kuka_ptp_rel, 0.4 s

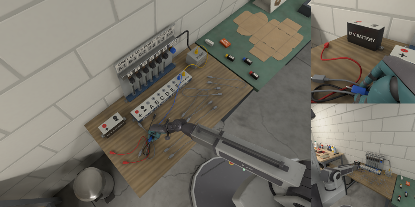R joints -25 67 104 49 -36 -23, 584 384 806, -23 49 -84, 90 44 0, 0, tips 15 40 123, 16 67 123, 6 36 83, -8 30 73, -17 31 64. Torso joints 696. Base. Camera 305 491 1949, 38 -20 -90, -50 -87 -2

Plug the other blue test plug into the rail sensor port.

PTP_REL {A1 1.13, A2 3.09, A3 -12.3, A4 -2.51, A5 -2.86, A6 2.63}
SET_thumb({thumb_x -0.6, thumb_y 2.6, thumb_z -1.1})
SET_index({index_x -0.1, index_y -2.0, index_z -0.3})
SET_middle({middle_x 0.3, middle_y -0.6, middle_z -2.8})
SET_ring({ring_x 0.2, ring_y -1.3, ring_z -4.2})
SET_little({little_x 0.4, little_y -0.1, little_z -2.6})
